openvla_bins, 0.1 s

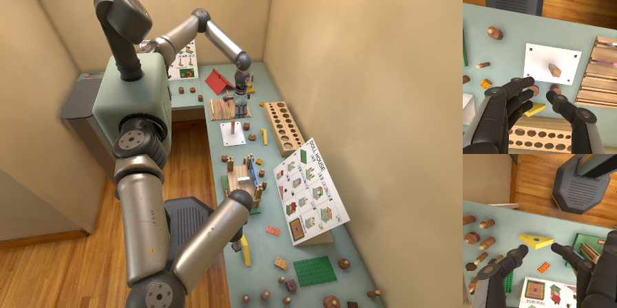R -3 319 829, -3 63 78, -41 -72 56, 37, tips 0 -29 145, 23 102 129, 0 26 147, -23 101 131. L 40 -230 1257, -6 64 77, -23 -76 61, 20, tips 0 20 145, 23 -18 147, 0 -18 147, -23 -18 147. Base. Camera 1035, 2 -63 -78

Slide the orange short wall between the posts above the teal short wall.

128 128 128 128 128 128 75 128 128 128 128 128 128 128 128 128 128 128 128 125 116 142 130 114 110 41 128 128 128 128 128 128 128 128 128 128 128 128 128 128 128
